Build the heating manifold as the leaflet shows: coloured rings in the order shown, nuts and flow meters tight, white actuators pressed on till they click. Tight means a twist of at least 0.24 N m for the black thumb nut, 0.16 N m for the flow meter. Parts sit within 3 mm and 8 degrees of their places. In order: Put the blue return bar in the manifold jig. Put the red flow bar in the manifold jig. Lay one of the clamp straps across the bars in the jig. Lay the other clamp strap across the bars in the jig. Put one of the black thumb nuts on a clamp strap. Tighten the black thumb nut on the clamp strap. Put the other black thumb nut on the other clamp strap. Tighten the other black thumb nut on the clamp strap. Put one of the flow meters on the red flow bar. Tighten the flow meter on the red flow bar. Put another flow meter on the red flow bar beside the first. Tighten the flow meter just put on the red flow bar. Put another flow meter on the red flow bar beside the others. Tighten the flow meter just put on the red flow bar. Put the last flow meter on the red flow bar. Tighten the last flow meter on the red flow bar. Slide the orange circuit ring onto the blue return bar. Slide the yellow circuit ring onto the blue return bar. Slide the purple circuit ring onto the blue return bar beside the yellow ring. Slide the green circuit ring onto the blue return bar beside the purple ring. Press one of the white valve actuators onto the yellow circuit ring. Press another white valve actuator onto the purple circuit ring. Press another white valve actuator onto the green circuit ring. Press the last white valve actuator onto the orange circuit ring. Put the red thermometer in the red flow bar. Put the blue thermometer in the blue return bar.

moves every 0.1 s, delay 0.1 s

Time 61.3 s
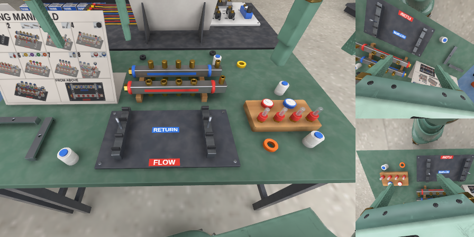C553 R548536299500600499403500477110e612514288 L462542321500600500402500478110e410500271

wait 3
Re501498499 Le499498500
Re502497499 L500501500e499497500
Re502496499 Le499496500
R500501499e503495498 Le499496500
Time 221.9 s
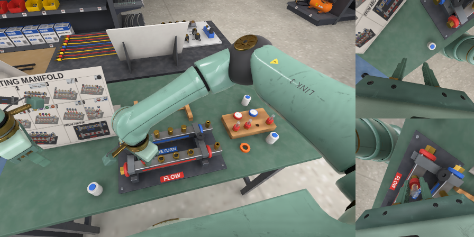C553 R470637301500600500417500556027e535549316 L407609293500600500574500433042e365545234

R500500499500456500500
R500500499500446500500
R500500500500445499500
R500500500500445499500
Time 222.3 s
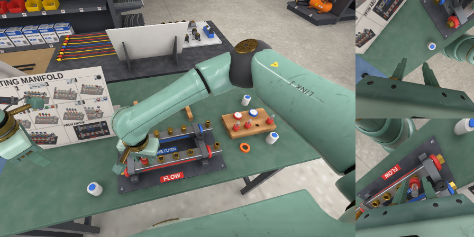C553 R470637301499600500400499504038e536552316 L407609293500600500574500433042e365545234

R500500500500445500500
R500500500500445500500
R501500499500445500500
R501499500500445500500
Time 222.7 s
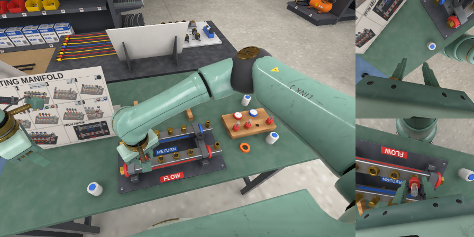C553 R470637301500600500429500429038e537556315 L407609293500600500574500433042e365545234

R500500500501445500500
R500500500501445500500
R500500499500445499500
R500500499500444499500
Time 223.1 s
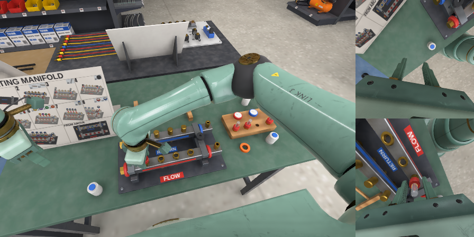C553 R470637301499600500502500400038e539559315 L407609293500600500574500433042e365545234

R500499500501445500500
R500499500500445500500
R500500499500445499500
R500500499500446500500
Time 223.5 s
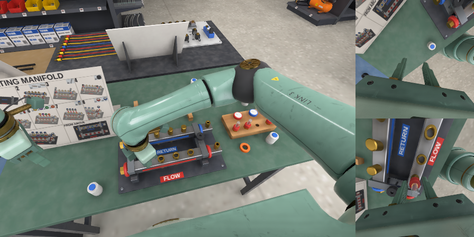C553 R470637301500600500575500434038e540562315 L407609293500600500574500433042e365545234

R500500500500445500500
R501500500501445500500
R501500500501445500500
R500499500500445500500
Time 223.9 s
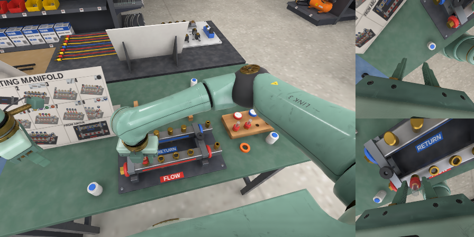C553 R470637301500600500600500509038e540565314 L407609293500600500574500433042e365545234

R500499500500444499500
R500500500500444499500
R500500499500446500500
R500500499500445500500
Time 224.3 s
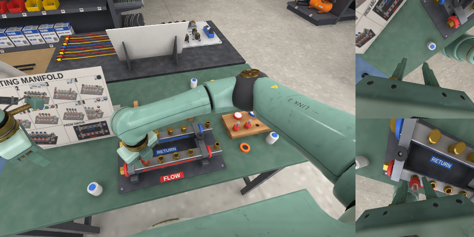C553 R470637301500600500561500579038e541567313 L407609293500600500574500433042e365545234

R501500500500444500500
R500499500500445500500
R500499500500449500500
R500500499500468500500
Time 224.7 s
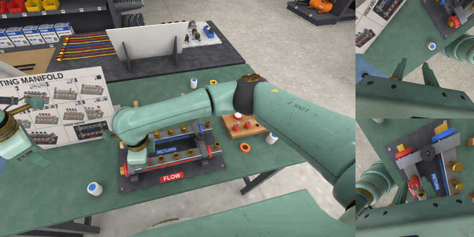C553 R470637301500600500483500599038e542570312 L407609293500600500574500433042e365545234

R500500500500488500462
R500500500500500500500
R500499500500507500500
R500500500500525500500
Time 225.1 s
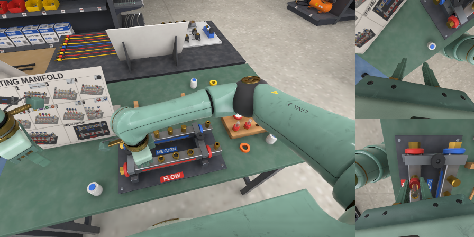C553 R470637301500600500457500590026e542570312 L407609293500600500574500433042e364545234

R500500500500545500500
R500500500500554500500
R500500499500555501500
R500500499500555501500
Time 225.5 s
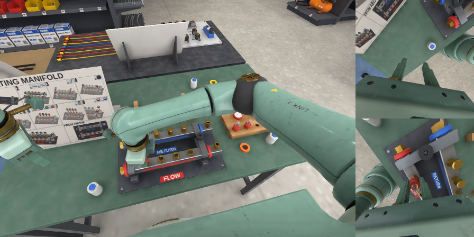C553 R470637301500600500511500599026e541569313 L407609293500600500574500433042e364545234

R500500499500555501500e500498501
R500500499500556501500
R500500499500556501500
R500500499500555501500
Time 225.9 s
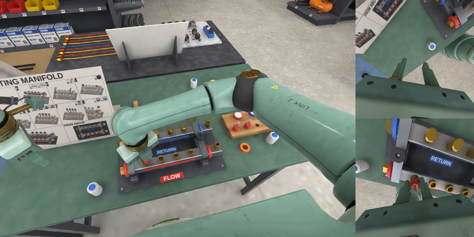C553 R470637301500600500580500560026e541567313 L407609293500600500574500433042e365545234

R500500499500555501500
R500500499501555501500
R500500499501555501500
R500500499501556501500
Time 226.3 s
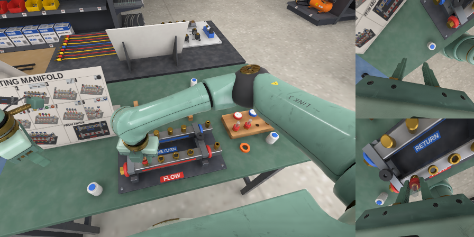C553 R470637301500600500599500483026e540564314 L407609293500600500574500433042e364545234

R499500499500556501500
R499500499501554501500
R499500499501555501500
R499500499501556501500
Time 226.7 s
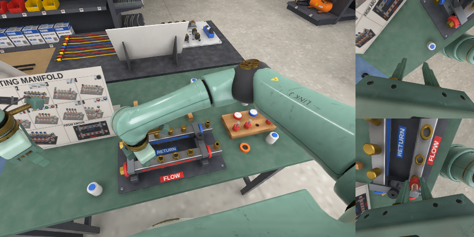C553 R470637301500600500555500416026e539561315 L407609293500600500574500433042e364545234

R499500499501556501500
R499500499501555501500
R499500499501554501500
R499500500501555501500
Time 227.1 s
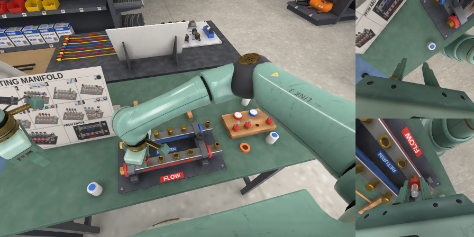C553 R470637301500600499476499403026e538558315 L407609293500600500574500433042e364545234

R499500500501555501500
R499500500501555500500
R499500500501555500500
R500500500501555500500
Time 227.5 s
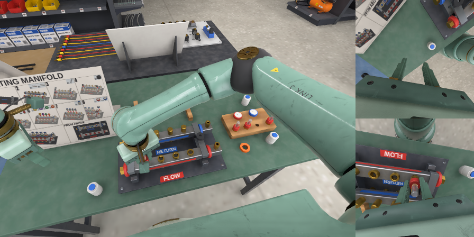C553 R470637301500600499413499451026e537555316 L407609293500600500574500433042e364545234

R500500500501555500500
R500500500501556500500
R500500500501551500500e497494500
R500500500501532500500
